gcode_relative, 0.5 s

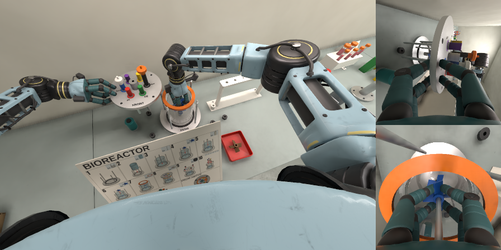R 517 -36 128, 0 0 -100, -94 -34 0, 4, tips 19 -10 130, 19 11 130, -19 11 130, -19 -10 130. L 546 225 211, 10 -94 -34, 4 -34 94, 6, tips 19 7 130, 19 -15 130, -19 -15 131, -19 7 130. Base. Camera 120 -9 629, 47 -8 -88, -17 -99 0

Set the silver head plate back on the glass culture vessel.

T1 G91 G1 X-0.6 Y0.6 Z8.1 A0.0 B0.0 C0.4 S13.5
T1 M100 (thumb) 0.0 -8.5 1.6
T1 M100 (index) 0.0 10.1 2.1
T1 M100 (middle) 0.0 11.1 3.2
T1 M100 (ring) 0.0 -9.2 2.1
T2 G91 G1 X0.0 Y0.0 Z0.0 A0.0 B0.0 C0.0 S0.0
